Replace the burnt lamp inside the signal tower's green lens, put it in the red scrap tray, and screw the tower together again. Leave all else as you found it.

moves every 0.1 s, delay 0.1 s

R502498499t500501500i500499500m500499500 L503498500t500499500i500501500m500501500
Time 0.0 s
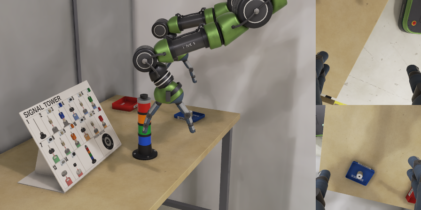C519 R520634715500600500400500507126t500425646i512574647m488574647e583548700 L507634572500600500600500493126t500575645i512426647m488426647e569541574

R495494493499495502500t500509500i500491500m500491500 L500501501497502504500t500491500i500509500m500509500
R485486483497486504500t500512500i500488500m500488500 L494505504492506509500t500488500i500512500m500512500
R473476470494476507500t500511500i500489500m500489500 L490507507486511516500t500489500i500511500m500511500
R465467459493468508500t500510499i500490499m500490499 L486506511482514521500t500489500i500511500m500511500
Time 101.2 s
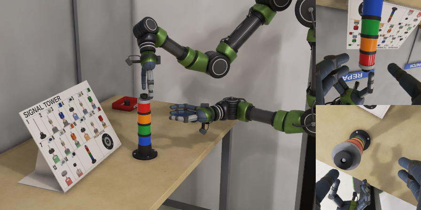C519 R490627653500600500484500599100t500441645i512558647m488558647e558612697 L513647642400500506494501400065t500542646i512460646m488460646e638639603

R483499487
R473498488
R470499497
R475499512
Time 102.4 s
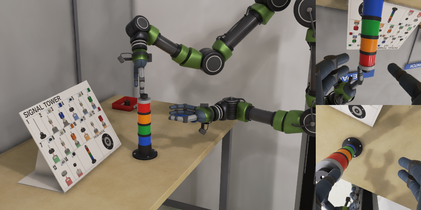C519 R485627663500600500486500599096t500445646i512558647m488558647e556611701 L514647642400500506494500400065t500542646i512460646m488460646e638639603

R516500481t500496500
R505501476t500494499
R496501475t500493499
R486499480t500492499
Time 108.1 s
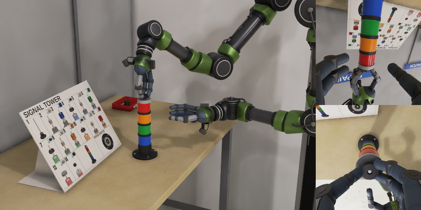C519 R485628643500600500549499587017t500483644i512517646m488517646e562614691 L513647641400500506494501400065t500542646i512460646m488460646e638639603

R504498501500528500500
hold
R504498500
hold
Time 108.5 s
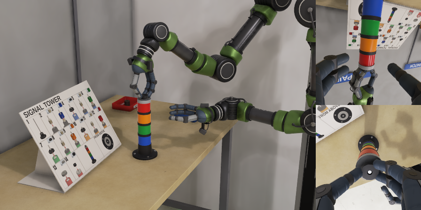C519 R485628643500600501571499570017t500483644i512516646m488517646e564615690 L513647642400500506494501400065t500542646i512460646m488460646e638639603

hold
Rt500521490i500484493m500482493
Rt500499500i500499500m500499500
Rt500499500i500501500m500501500
Rt500498500i500503500m500503500
Rt500499500i500504500m500504500
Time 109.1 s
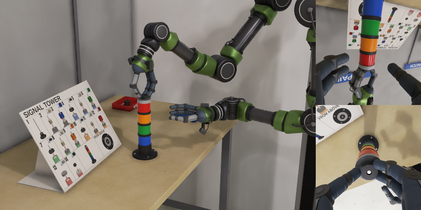C519 R485627643500600500572500569023t500478645i512518646m488519646e564615690 L513647642400500506494500400065t500542646i512460646m488460646e638639603

Rt500498500i500503500m500504500
Rt500499499i500503500m500503500
Ri500501500
Rt500499500i500502500m500502500
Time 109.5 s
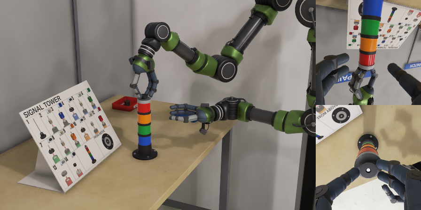C519 R486627643501600500573499568029t500477644i512522646m488523646e564615690 L513647642400500506494501400065t500542646i512460646m488460646e638639603

Rt500498501i500502500m500502500
R501499501500488500500i500503500
R501499501500468500500t500498501
R501499501500449500500
R501499501499439500500
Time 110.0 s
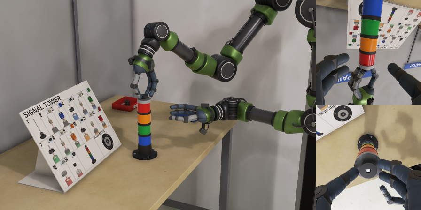C519 R486627643500600501551499586033t500474645i512525646m488525646e562614691 L514647642400500506494501400065t500542646i512460646m488460646e638639603

R501499501499446500500
R501499500498466500500
R501499500
hold
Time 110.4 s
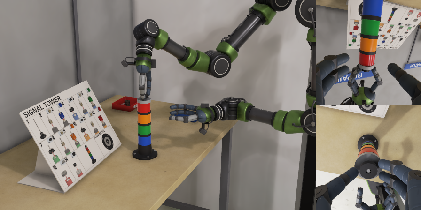C519 R486628643500600500507500600034t500474645i512525646m488525646e558610692 L513647642400500506494501400065t500542646i512460646m488460646e638639603

R501499500500499500500
hold
hold
R501499501t500504500i500497500m500496500
Rt500510500i500490500m500490500
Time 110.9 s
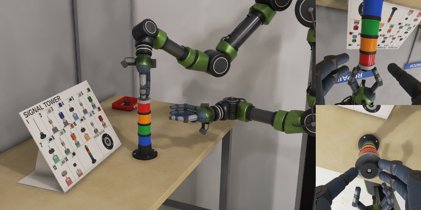C519 R486627643500600500505500600034t500474645i512525646m488525646e557610692 L513647642400500506494501400065t500542646i512460646m488460646e638639603

Rt500510497i500493498m500492498
Rt500502500i500499500m500498500
Rt500505498i500497499m500497499
Rt500521492i500483495m500484495
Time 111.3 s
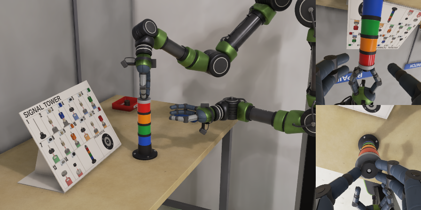C519 R486627643500600500505500600022t500480645i512520646m488518646e558610692 L513647642400500506494501400065t500542646i512460646m488460646e638639603

Rt500535480i500471488m500472488
Rt500540474i500467484m500469484
R501499501500502500500
R501498501500514500500t500538475
R500498501500528500500
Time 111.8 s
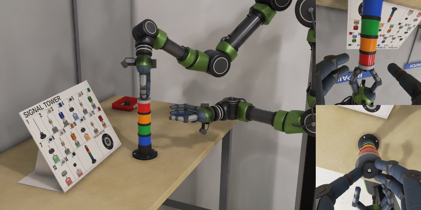C519 R486628643500600501508499600018t500482644i512518646m488516646e558610692 L513647641400500506494501400065t500542646i512460646m488460646e638639603

R500498501500539500500
R500498502500544501500
R499498503500546501500t500537476i500466482m500476487
R498498503499544501500
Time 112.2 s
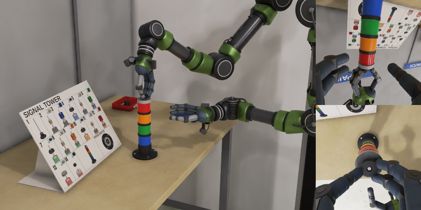C519 R486628642501600501551499586017t500483644i512520646m488513644e562614691 L514647641400500506494501400065t500542646i512460646m488460646e638639603

R500498502499532501500
R501498502499519501500
hold
hold
